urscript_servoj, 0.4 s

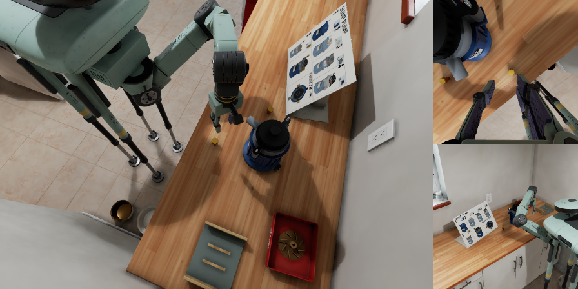R joints -61 119 59 107 52 107 -22, 595 -23 196, 1 1 -100, -61 -80 -1, 42. Torso joints 620. Base. Camera 725 -351 798, -17 37 -91, 89 46 2
servoj([-1.0703, 2.0800, 1.0316, 1.8676, 0.9061, 1.8644, -0.3902])
rq_move(165)
set_torso([0.620])
set_base([0.000, 0.000, 0.0000])

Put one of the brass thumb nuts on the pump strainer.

servoj([-1.1262, 1.9890, 1.1196, 2.1123, 0.9799, 1.7029, -1.0123])
set_base([0.000, 0.000, -0.0002])
